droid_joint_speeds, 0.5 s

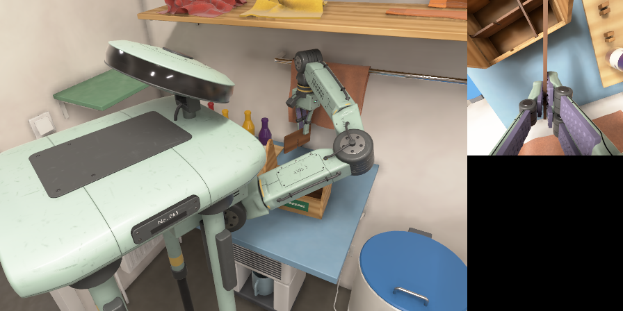R joints 40 110 -66 99 114 -109 69, 663 107 217, 0 0 -100, 3 100 0, 3. Torso joints 618. Base. Camera -157 -571 817, 49 67 -56, 78 -63 -6

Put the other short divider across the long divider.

[0.51, -0.08, 0.04, 0.49, 0.07, 0.16, -0.74, 1.00, 0.001, 0.000, 0.000, 0.000]
